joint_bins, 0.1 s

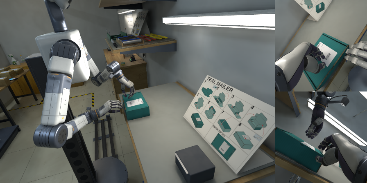R joints -23 36 -64 109 67 70 -63, 266 -89 999, 85 12 -52, 51 5 86, 28, tips 15 26 125, 21 68 125, 4 71 126, -13 69 122, -27 70 110. L joints 14 13 -54 126 7 -97 34, 342 -23 1040, -15 2 -99, -88 45 14, 12, tips 14 -34 123, 23 -60 126, 3 -62 126, -12 -60 121, -28 -63 110. Torso joints 915. Base. Camera 223 -959 1540, 18 87 -45, 96 -26 -11

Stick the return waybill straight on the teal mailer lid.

126 141 131 137 132 127 133 109 128 131 128 128 127 128 128 127 128 128 125 128 128 126 128 129 133 136 131 138 126 125 78 128 130 129 127 125 127 128 126 128 128 126 128 128 128 128 128 128 128 128
